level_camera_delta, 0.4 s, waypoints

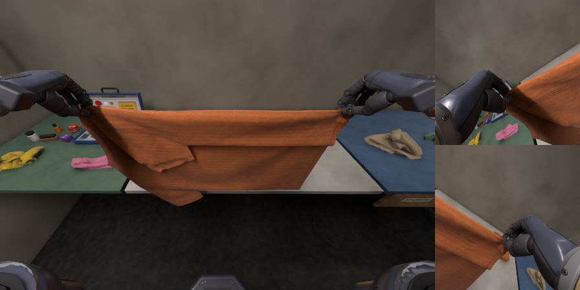R 306 171 310, 0 87 49, -1 -49 87, 0, tips 16 48 121, 22 59 126, 4 55 125, -13 50 122, -28 52 109. L -311 171 308, -1 87 49, 1 49 -87, 1, tips 14 -44 122, 17 -60 125, 3 -59 126, -13 -54 122, -27 -54 109. Base. Head 0 42. Camera 1450, 0 67 74, 100 0 0

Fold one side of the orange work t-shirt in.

R500487498501500500500t505530481i498474488m501491494r500500500l500500500 L500487498500500500499t507468481i503524489m501513494r500501500l500500500 B501500500
